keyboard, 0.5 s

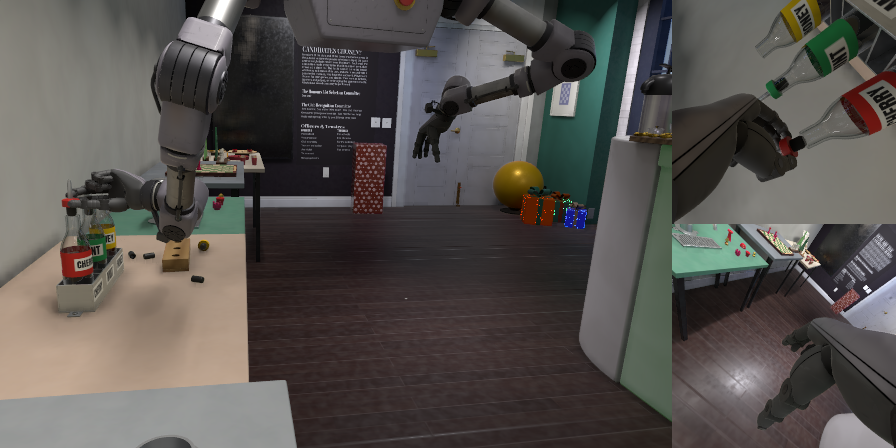R 289 148 1524, 0 100 0, -35 0 94, 96, tips 15 -12 123, 26 105 124, 5 106 125, -16 106 122, -40 102 103. L -516 205 956, -83 2 -56, 56 10 -82, 19, tips 14 -28 124, 22 -66 126, 5 -58 123, -12 -44 56, -28 -40 51. Base. Camera 1188, 1 24 97, 100 -3 0

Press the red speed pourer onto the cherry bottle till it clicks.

L> d4 f23 w1 x15 thumb 1 0 -1 index 0 1 -1 middle 0 -1 1
